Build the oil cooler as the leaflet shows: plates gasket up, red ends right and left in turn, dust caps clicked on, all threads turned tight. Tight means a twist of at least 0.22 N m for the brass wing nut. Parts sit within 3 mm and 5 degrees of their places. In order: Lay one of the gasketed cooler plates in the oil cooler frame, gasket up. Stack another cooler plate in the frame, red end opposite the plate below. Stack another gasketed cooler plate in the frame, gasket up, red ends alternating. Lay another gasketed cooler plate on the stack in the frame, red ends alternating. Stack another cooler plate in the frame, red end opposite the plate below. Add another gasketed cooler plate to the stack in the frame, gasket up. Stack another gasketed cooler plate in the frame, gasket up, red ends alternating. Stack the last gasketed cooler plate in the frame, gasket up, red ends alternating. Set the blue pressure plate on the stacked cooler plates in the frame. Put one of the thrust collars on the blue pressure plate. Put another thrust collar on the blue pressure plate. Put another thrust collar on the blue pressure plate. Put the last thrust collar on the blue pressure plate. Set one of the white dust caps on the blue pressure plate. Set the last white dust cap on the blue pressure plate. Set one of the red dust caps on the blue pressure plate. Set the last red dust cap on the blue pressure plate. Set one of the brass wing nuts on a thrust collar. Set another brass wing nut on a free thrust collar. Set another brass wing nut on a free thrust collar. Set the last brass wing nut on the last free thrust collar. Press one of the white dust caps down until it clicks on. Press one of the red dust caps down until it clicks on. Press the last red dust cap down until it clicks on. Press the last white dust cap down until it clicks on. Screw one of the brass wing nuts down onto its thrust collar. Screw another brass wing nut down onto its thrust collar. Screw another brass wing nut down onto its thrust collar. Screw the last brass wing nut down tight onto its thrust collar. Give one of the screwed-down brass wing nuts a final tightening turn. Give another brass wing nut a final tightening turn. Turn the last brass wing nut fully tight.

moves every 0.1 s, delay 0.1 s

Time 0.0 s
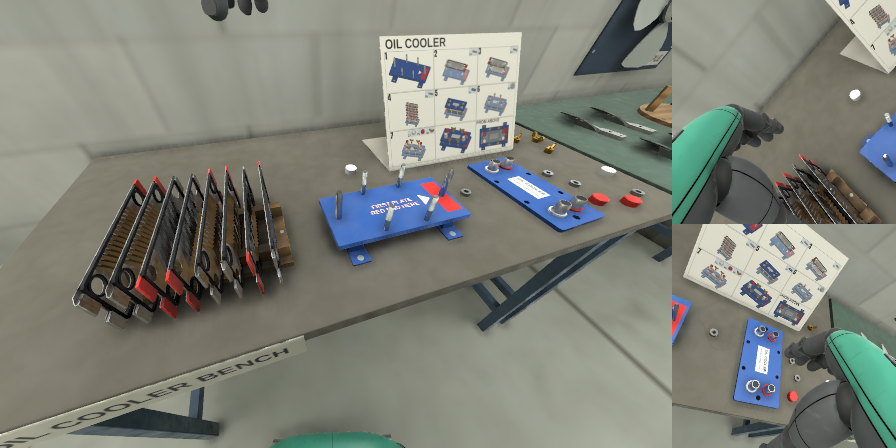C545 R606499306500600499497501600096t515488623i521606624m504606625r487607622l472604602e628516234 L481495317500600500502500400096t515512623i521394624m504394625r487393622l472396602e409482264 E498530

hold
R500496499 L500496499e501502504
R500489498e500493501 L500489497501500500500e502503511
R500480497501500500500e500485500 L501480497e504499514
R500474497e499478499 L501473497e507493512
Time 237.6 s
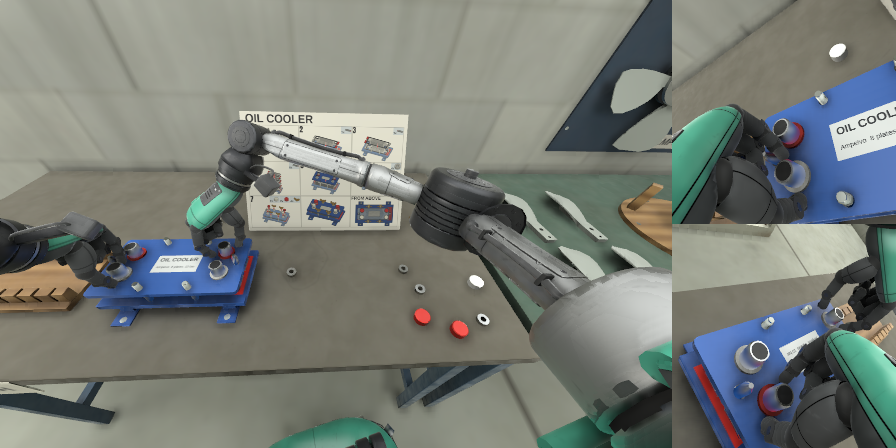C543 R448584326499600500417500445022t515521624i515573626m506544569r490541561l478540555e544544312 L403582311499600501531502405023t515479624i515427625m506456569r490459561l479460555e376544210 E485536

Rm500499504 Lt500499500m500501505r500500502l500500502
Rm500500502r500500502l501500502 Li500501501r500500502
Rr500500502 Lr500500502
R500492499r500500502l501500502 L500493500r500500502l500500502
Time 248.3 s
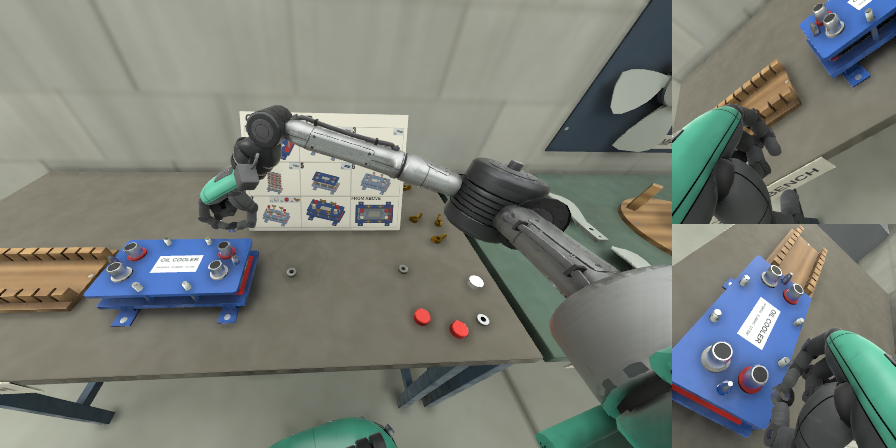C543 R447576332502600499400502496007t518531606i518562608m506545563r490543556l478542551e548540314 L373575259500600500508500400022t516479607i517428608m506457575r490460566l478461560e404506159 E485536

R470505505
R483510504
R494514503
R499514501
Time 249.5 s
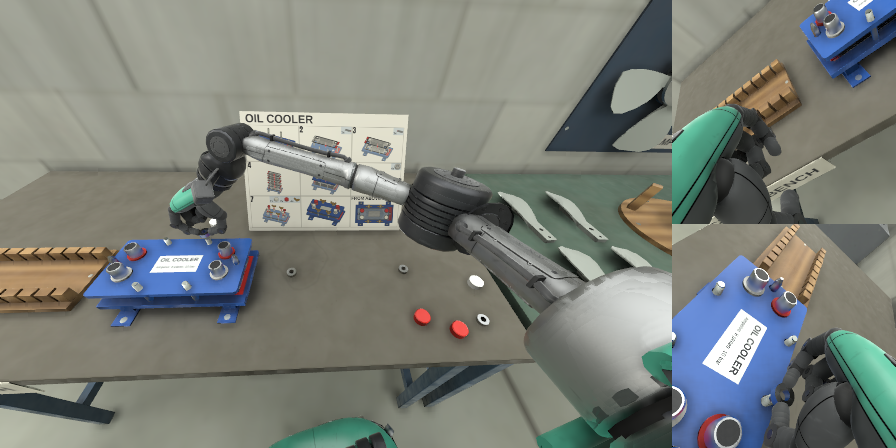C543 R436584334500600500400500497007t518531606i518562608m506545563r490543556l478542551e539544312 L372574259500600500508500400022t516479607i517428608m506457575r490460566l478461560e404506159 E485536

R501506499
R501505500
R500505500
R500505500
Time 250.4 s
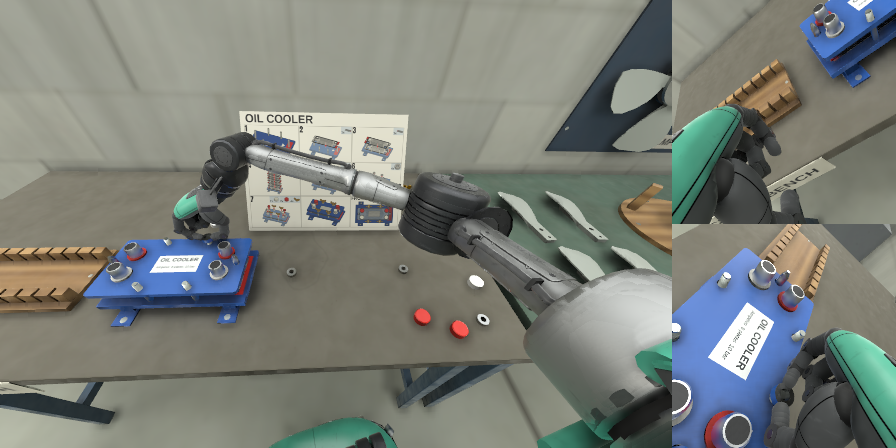C543 R436587334500600500400500497007t518531606i518562608m506545563r490543556l478542551e539545311 L372574259500600500508500400022t516479607i517428608m506457575r490460566l478461560e404506159 E485536

R500506499
R500506500t500505498i501493496e501499500
Rt500502499i500497499
Rt500499500i500501500
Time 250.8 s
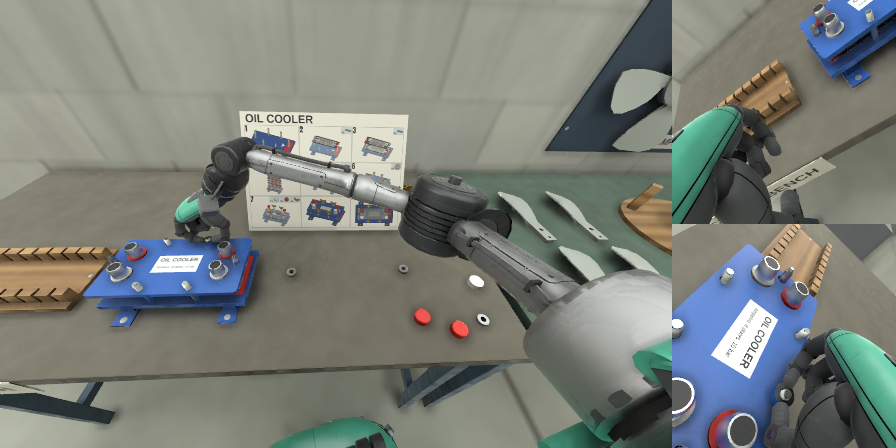C543 R436590333500600500400500496007t518531606i518562608m506545563r490543556l478542551e539545311 L372575259500600500508500400022t516479607i517428608m506457575r490460566l478461560e404506159 E485536

Rt500498500 L500500500
Rt500497500i500502500
Rt500497500i500503500
Rt499494501i499507500m500499502r500499501l500499501
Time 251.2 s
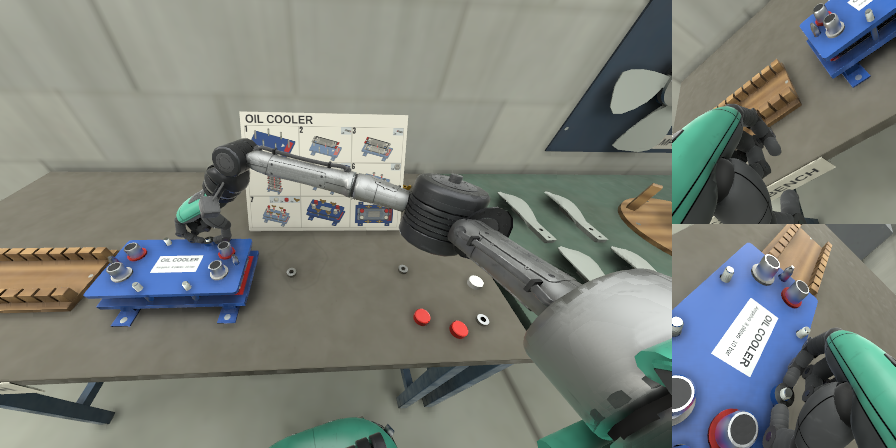C543 R436590334500600500400500497011t518528607i518563608m506545563r490543556l478542551e539545311 L372575259500600500508500400022t516479607i517428608m506457575r490460566l478461560e404506160 E485536

Rt499493501i499511500m500499505r500499502
Rt499495500i498510500m500498507r500498506l501498505
Rt499497500i498508500m500499507r500499504l501499504
Rt500498499m500500506r500497504
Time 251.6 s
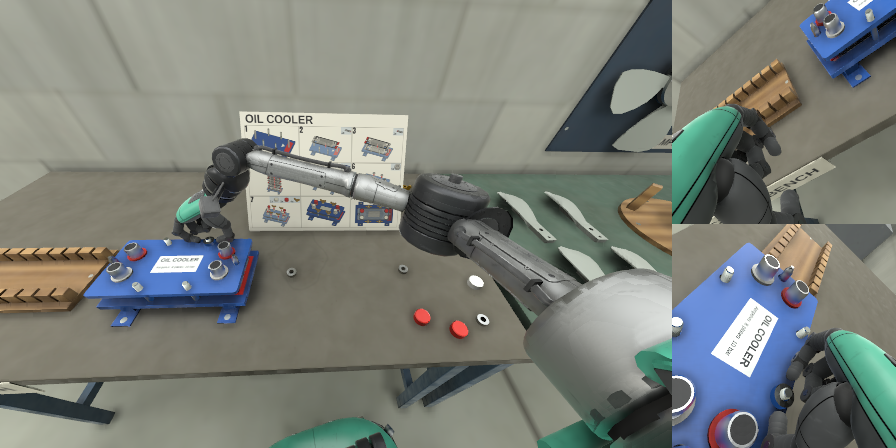C543 R436590334500600500400500497021t517522607i517574607m506543569r490541559l478540554e539545311 L372575259500600500508500400022t516479607i517428608m506457575r490460566l478461560e404506160 E485536

Rt500500499r500499505l501499503
Ri499500500m500500503 L504500503
R500498500i500499500l500499503 L523500518500503500500
R500495500i500498500m500500501r500500502 L544500535500507500500
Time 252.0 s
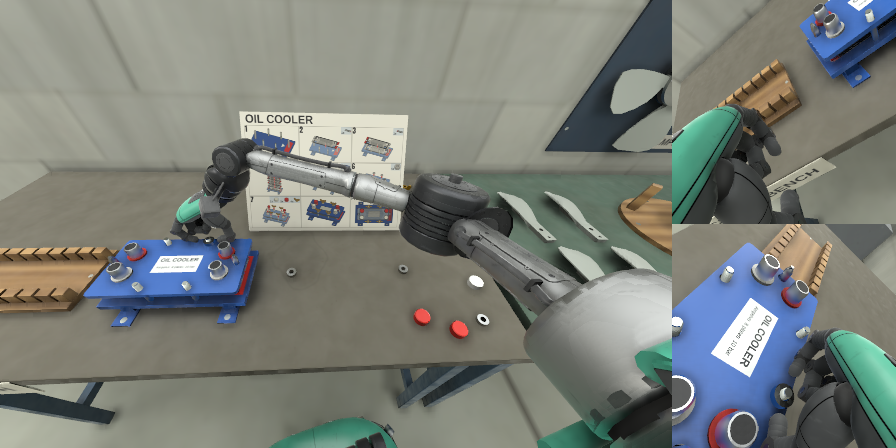C543 R436590334500600500400500497023t517521606i516576607m506543574r490540565l479539558e539545312 L374575260500600500508500400022t516479607i517428608m506457575r490460566l478461560e403505161 E485536

R500488500i500497500r500500501 L555500543499508500500
R504482500500501500500i500497500l500501501 L557501544500508500500
R523476499500503500500 L558501543500508499500
R544475499500506500500 L558501543500508499500
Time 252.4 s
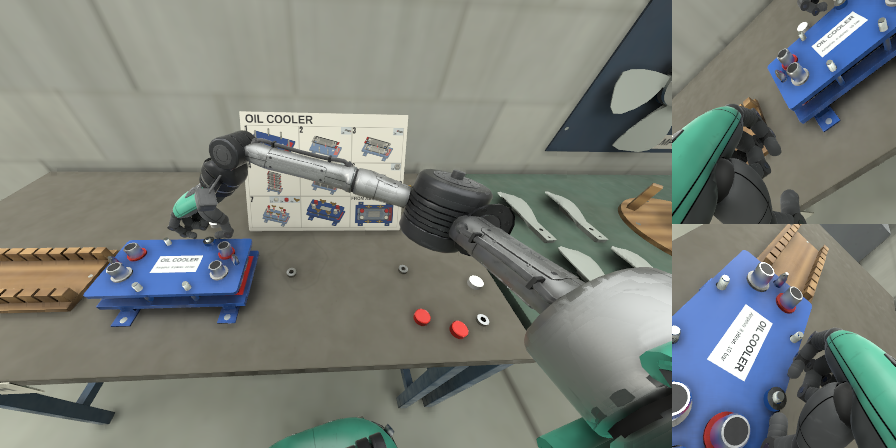C543 R437584333500600500400500498021t517522606i517573607m506543574r490540566l478539559e543543313 L396575277499600499497499400022t516479607i517428608m506457575r490460566l478461560e391503175 E485536

R559482499500508500500 L559502540500508500500
R566493499500509500500e566498498 L559504537500507500500
R565499499499509500500e565498492 L555505532501505500500
R561500498499508499500 L551505528501503499500
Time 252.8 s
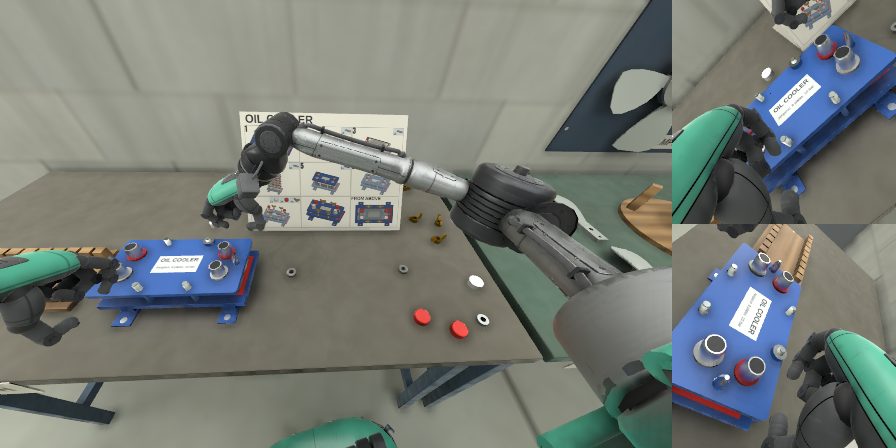C543 R462578333500600501400499510021t517522606i517573607m506543574r490540566l478539559e570542312 L420577294499600499486499401022t516479607i517428608m506457575r490460566l478461560e376525198 E485536

R560500498499508499500 L552505528501503499500e499580568
R564501498499508499500 L556504530501503500500e514571577
R569501498499509500500 L561504532501503501500e526557580
R572501499500509500500 L563508533500503501500e534544575
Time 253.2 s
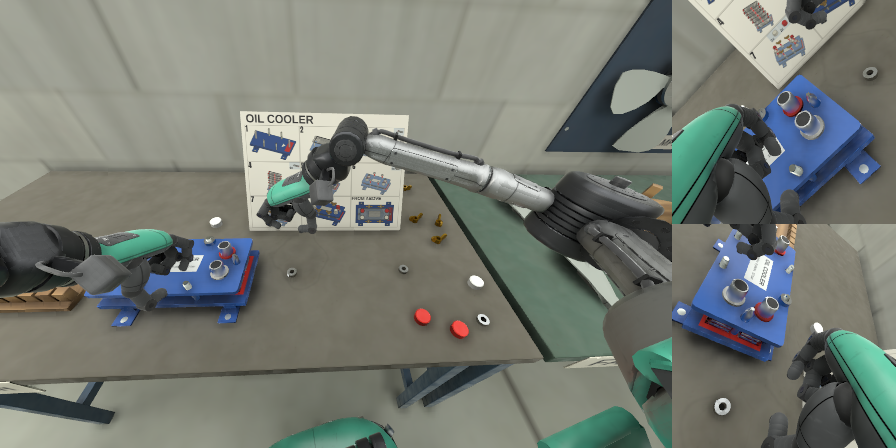C543 R488578332500600500402500521021t517522606i517573607m506543574r490540566l478539559e595541302 L443579306500600500483500401022t516479607i517428608m506457575r490460566l478461560e381555229 E485536

R572505498499509499500 L561514533500503501500e538532565
R569512498499509499500 L556522531500503500500
R567520498499509500500 L550529529
R565527498500509500500 L542532525501502500500
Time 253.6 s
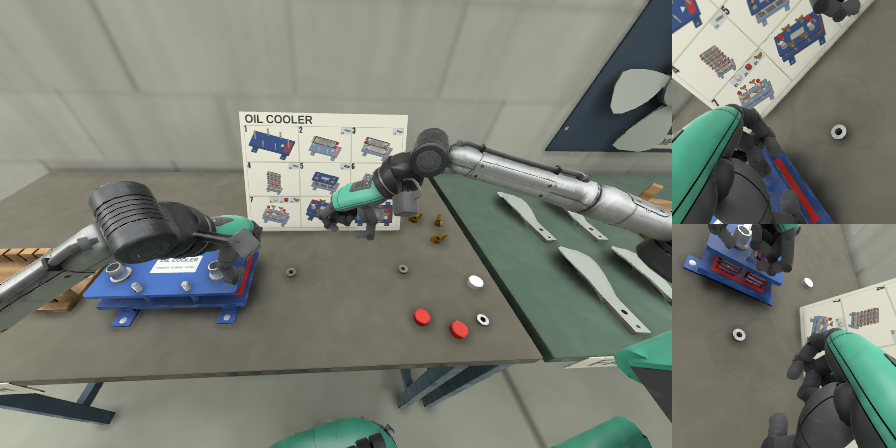C543 R517582331500600500406499534021t517522606i517573607m506543574r490540566l478539559e615537281 L466586320500600499479499402022t516479607i517428608m506457575r490460566l478461560e397566252 E485536

R561529499500508499500 L533530519
R553527499500507499500 L520526511
R541524499499506499500 L509520505
R525521499 L502511502
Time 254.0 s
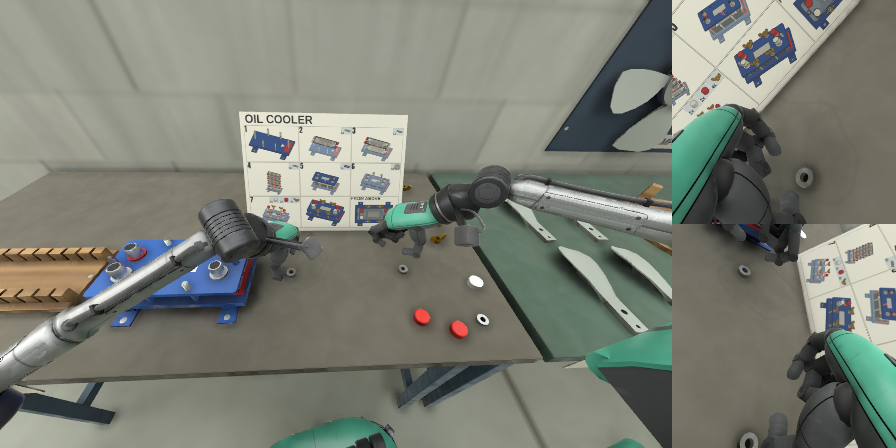C543 R541593331500600500411500545021t517522606i517573607m506543574r490540566l478539559e624530264 L478597327499600499478499402022t516479607i517428608m506457575r490460566l478461560e405571257 E485536

R512516499500501500500
R504509500
hold
R500500500
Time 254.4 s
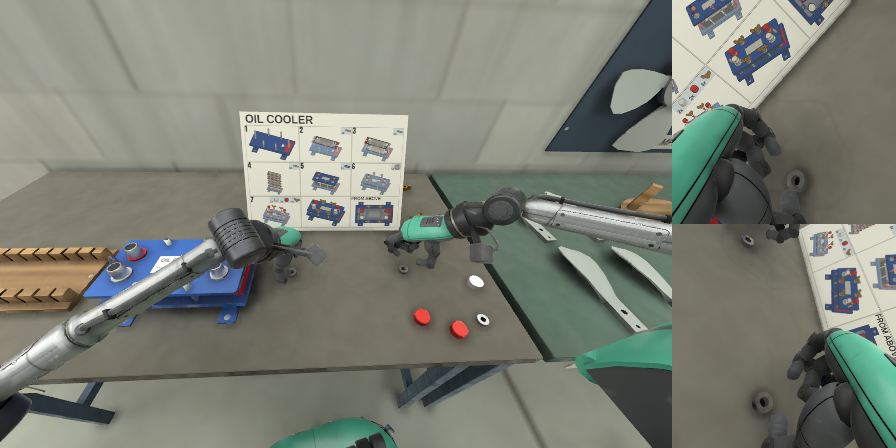C543 R546599331500600500412500547021t517522606i517573607m506543574r490540566l478539559e625530263 L479599327500600500478500402022t516479607i517428608m506457575r490460566l478461560e405572256 E485536

hold
L498504500
L496514501500501499500
L495521502
L496520501
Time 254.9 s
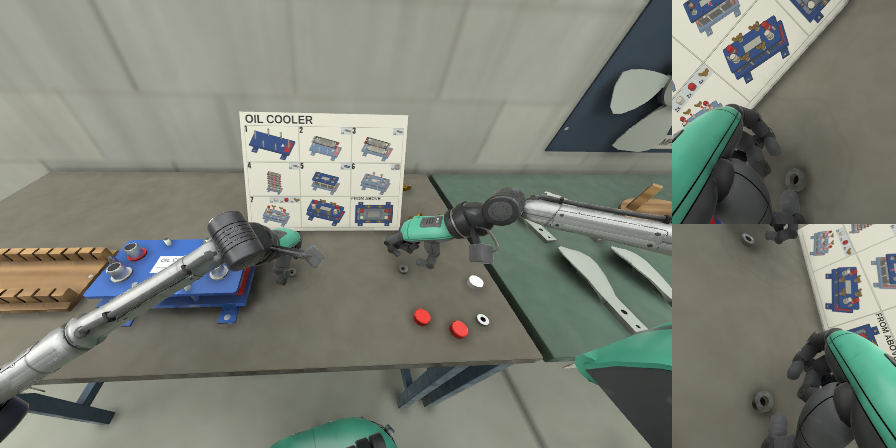C543 R546599331500600500412500547021t517522606i517573607m506543574r490540566l478539559e624530263 L478603327500600499477500403022t516479607i517428608m506457575r490460566l478461560e404573254 E485536

L499514500t501495500i501505500
L500507500
Li501505500
Li500505500
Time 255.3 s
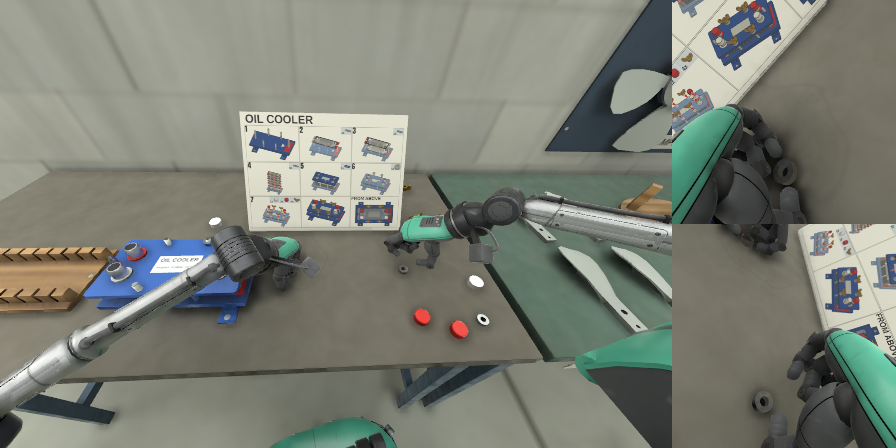C543 R546599331500600500412500547021t517522606i517573607m506543574r490540566l478539559e625530263 L477608328501600500477500403016t517475607i518432607m506457575r490460566l478461560e404574253 E485536

Lt500499500
Lt500498500i500505501
Lt500497500i500505501
Lt500496500
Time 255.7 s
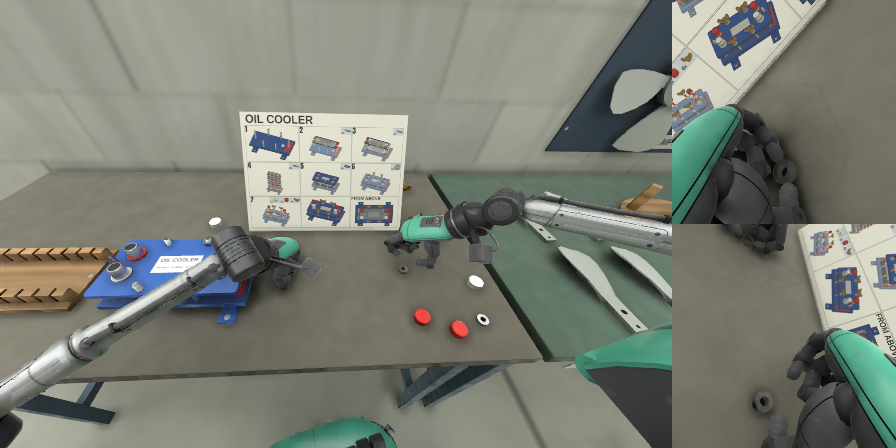C543 R546599331500600500412500547021t517522606i517573607m506543574r490540566l478539559e625530263 L477608328501600500477500403011t517473607i518437608m506457575r490460566l478461560e404574253 E485536

Lt500496500
Lt500498499i500502499m500500499r500500499l500500499
Lt501496497i501506497m500500497r500500497l501500497
Lt501493496i502509495
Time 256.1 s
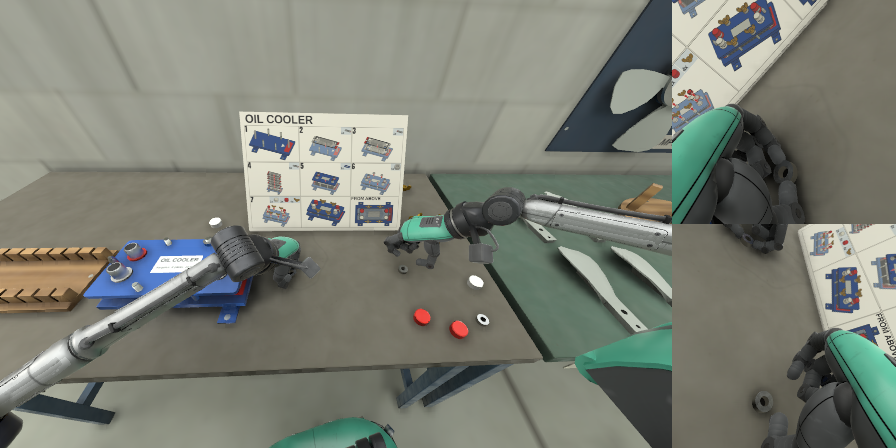C543 R546599331500600500412500547021t517522606i517573607m506543574r490540566l478539559e625530263 L477608328501600500477500403008t517471607i518439608m507457574r490460566l478461559e404574253 E485536

Lm500500497r500500497
Lt500492497i502510496m500500497r500500497l501500497
Lm500500497
Lm500500497r500500497
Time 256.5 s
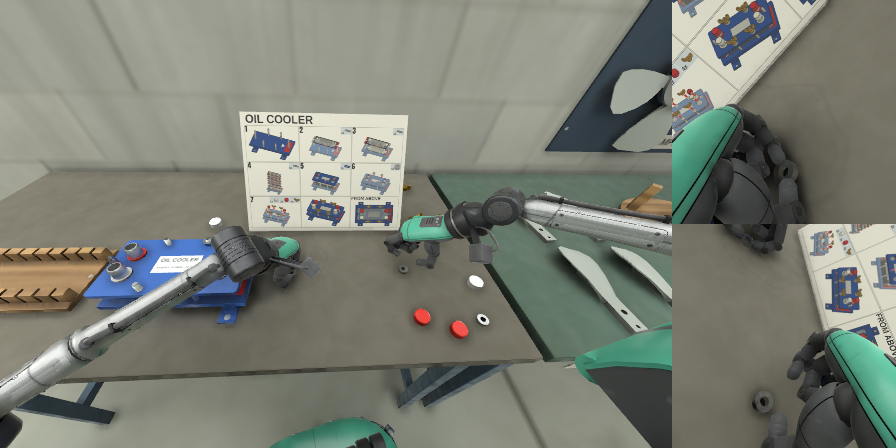C543 R546599331500600500412500547021t517522606i517573607m506543574r490540566l478539559e625530263 L477608328501600500477500403007t518470606i518439608m507457570r490460562l479461556e404574253 E485536

Lm500500497r500500497l500500498
hold
L500500500m500500497r500499497l500499498
L500496500
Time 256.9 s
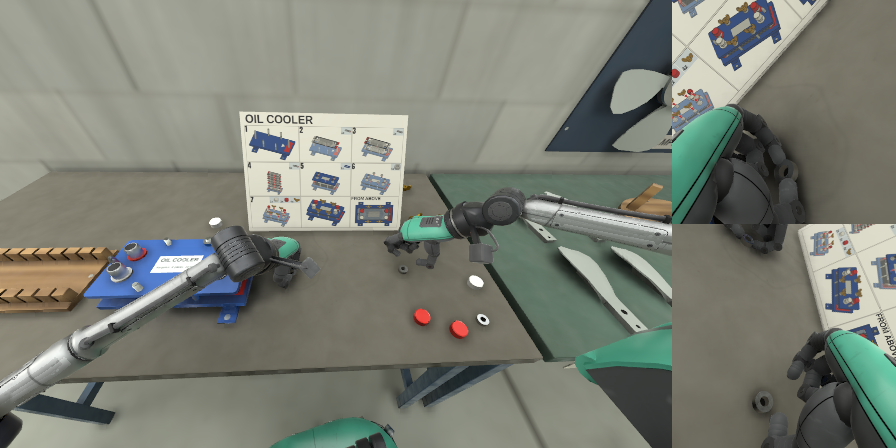C543 R546599331500600500412500547021t517522606i517573607m506543574r490540566l478539559e625530263 L477608328501600500477500403007t518469607i518439608m507457567r490460559l479461553e404574253 E485536

L496484498500501500500e494491503
L487462496501505500500m500499498r499499499l500499499
L478446493501508500500
L474441491500509500500
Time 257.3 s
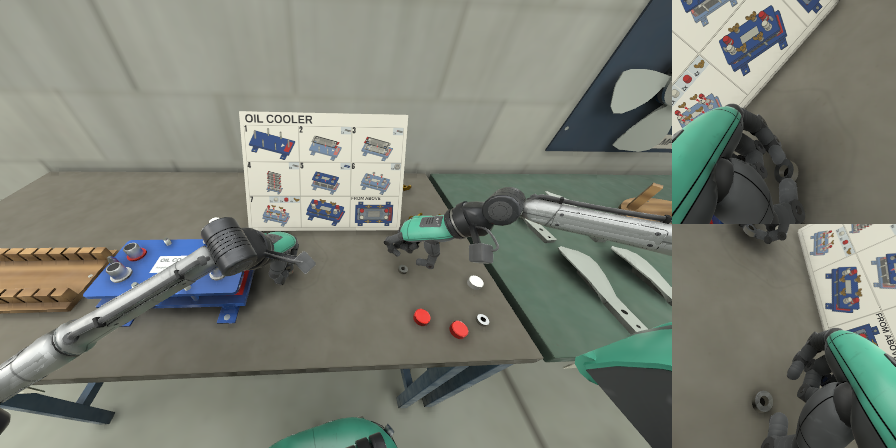C543 R546599331500600500412500547021t517522606i517573607m506543574r490540566l478539559e624530263 L474597326500600500473501404007t518469607i518439609m507456564r490459557l479459552e399568253 E485536

L470446490500510500500i502510494m500499499r500499499l500499499
L464457488500513500500
L456470485499516500500
L447484482499519500500
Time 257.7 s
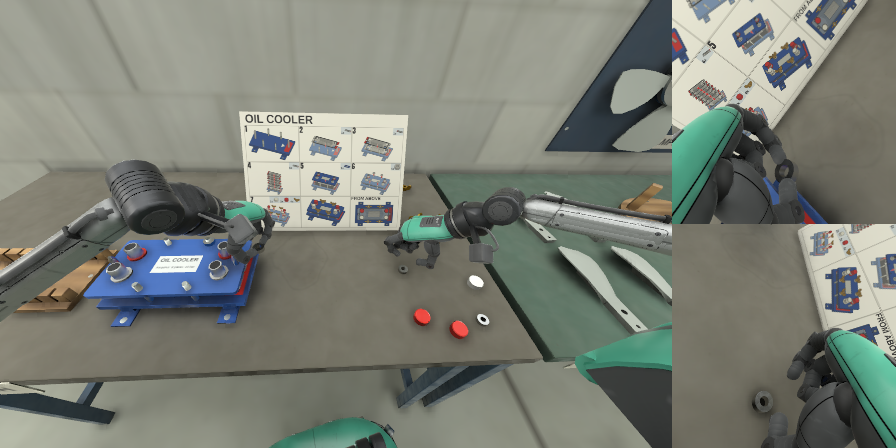C543 R546599331500600500412500547021t517522606i517573607m506543574r490540566l478539559e624530263 L460577322500600501457501410008t518469607i519439608m507455563r490458556l478458551e388559245 E485536

L440494479500521500500
L437499478500522500500
L439500479500521500500
L446500482500519500500
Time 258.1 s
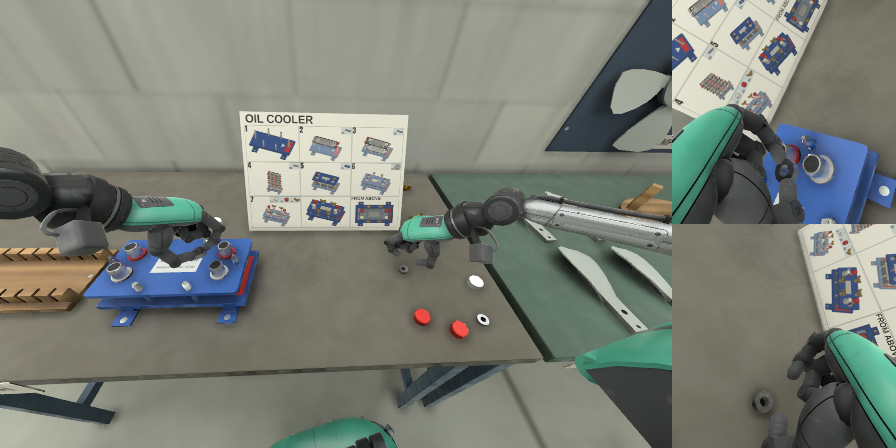C543 R546599331500600500412500547021t517522606i517573607m506543574r490540566l478539559e625530263 L436575313500600500432500426008t518469607i519439608m507455563r490458556l478458551e378550225 E485536

L453501484500517500500
L461501487499514500500
L470503490499510500500
L483507494500506500500
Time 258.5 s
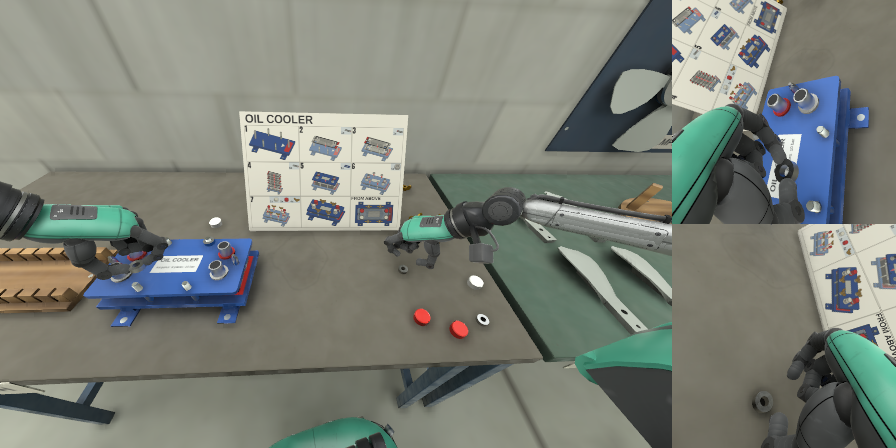C543 R546599331500600500412500547021t517522606i517573607m506543574r490540566l478539559e625530263 L418575307500600500417501444008t518469607i519439608m507455563r490458556l478458551e376546216 E485536

L493512497500503500500
L498513499
L500512500
L500509500
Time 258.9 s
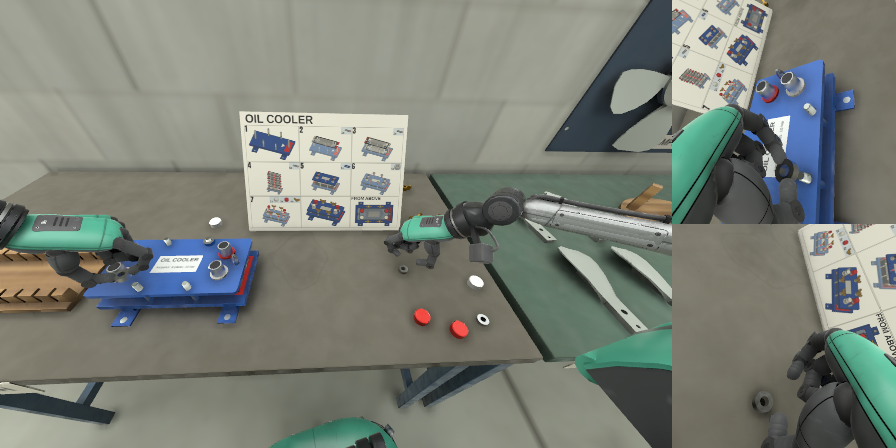C543 R546599331500600500412500547021t517522606i517573607m506543574r490540566l478539559e625530263 L414580306501600500415501447008t518469607i519439608m507455563r490458556l478458551e376546215 E485536

L500506500
hold
hold
hold
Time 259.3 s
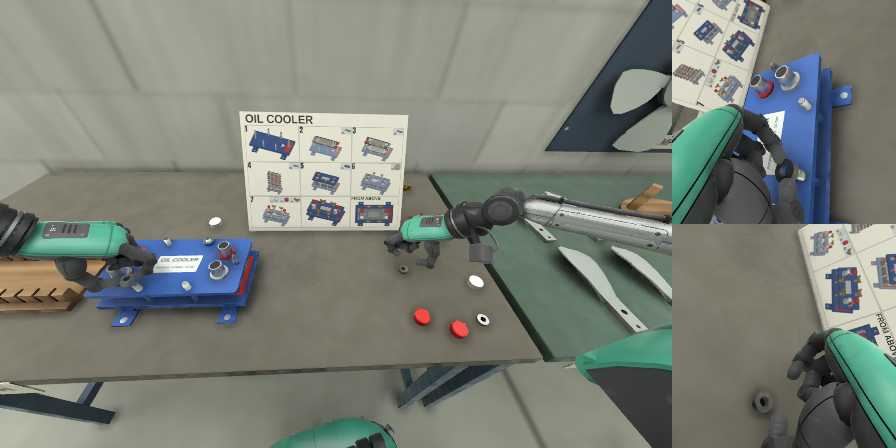C543 R546599331500600500412500547021t517522606i517573607m506543574r490540566l478539559e625530263 L415582306501600500415501447008t518469607i519439608m507455563r490458556l478458551e376546215 E485536

hold
L501502500
L502505501
L502506501
L500505500
